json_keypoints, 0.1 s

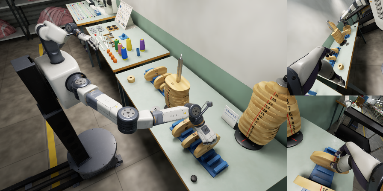R 456 -810 156, 24 -4 -97, -17 -99 0, 7, tips 15 31 124, 15 62 125, 6 44 66, -9 41 58, -21 39 53. L 355 251 334, 12 -32 -94, -32 88 -34, 96, tips 15 12 123, 21 -106 124, 4 -106 125, -13 -107 122, -28 -104 102. Base. Camera -110 -998 998, 44 58 -69, 76 -65 -6
{"right": {"points": [427.1, -804.6, 272.3, 457.9, -796.3, 155.8, 453.3, -823.0, 155.9], "thumb": [14.9, 30.9, 124.2], "index": [15.3, 61.9, 125.1], "middle": [6.3, 44.1, 65.8], "ring": [-9.3, 40.5, 57.7], "little": [-20.8, 39.1, 52.9]}, "left": {"points": [340.9, 289.2, 446.6, 336.1, 302.0, 314.0, 373.7, 199.6, 353.6], "thumb": [15.0, 12.0, 123.1], "index": [21.1, -105.7, 124.2], "middle": [4.0, -106.2, 125.3], "ring": [-12.5, -106.9, 121.5], "little": [-28.1, -104.4, 102.2]}, "base": [0.0, 0.0, 0.000]}

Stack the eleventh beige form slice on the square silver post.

{"right": {"points": [424.8, -800.1, 298.7, 456.8, -798.2, 182.7, 454.0, -818.0, 183.3], "thumb": [16.9, 53.8, 116.0], "index": [18.4, 41.9, 117.1], "middle": [6.3, 44.0, 63.9], "ring": [-10.3, 41.1, 56.7], "little": [-20.5, 40.0, 51.6]}, "left": {"points": [340.7, 289.6, 446.5, 335.9, 302.3, 313.9, 373.5, 200.0, 353.5]}}
